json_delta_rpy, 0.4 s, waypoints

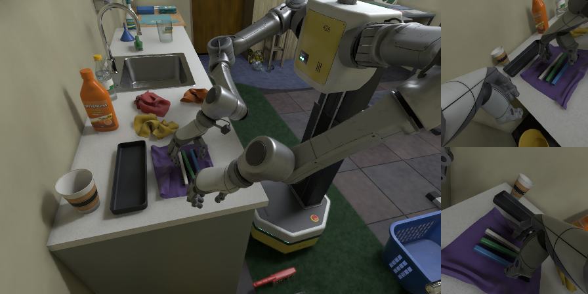R 660 197 957, 0 0 -100, 100 -1 0, 66, tips 12 10 134, 25 92 136, 6 92 135, -12 93 131. L 638 398 1002, 1 -12 -99, -93 36 -6, 27, tips 15 -29 134, 25 -72 135, 7 -73 135, -12 -73 131. Base. Camera 727 755 1505, -23 -72 -66, -96 28 3

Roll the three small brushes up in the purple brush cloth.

{"right": {"position": {"x": -1.0, "y": 1.2, "z": -22.1}, "rotation": {"roll": 0.0, "pitch": 0.1, "yaw": 1.5}, "grip": 0.69, "thumb": {"thumb_x": -0.6, "thumb_y": -2.7, "thumb_z": 0.0}, "index": {"index_x": 0.0, "index_y": 2.4, "index_z": 0.0}, "middle": {"middle_x": 0.0, "middle_y": 2.4, "middle_z": 0.0}, "ring": {"ring_x": 0.0, "ring_y": 2.4, "ring_z": 0.0}}, "left": {"position": {"x": 0.1, "y": -0.1, "z": 0.0}, "thumb": {"thumb_x": 0.3, "thumb_y": 0.2, "thumb_z": -0.4}, "index": {"index_x": 0.0, "index_y": -0.1, "index_z": 0.0}, "middle": {"middle_x": 0.0, "middle_y": 0.1, "middle_z": 0.8}, "ring": {"ring_x": 0.0, "ring_y": -0.2, "ring_z": -0.2}}}
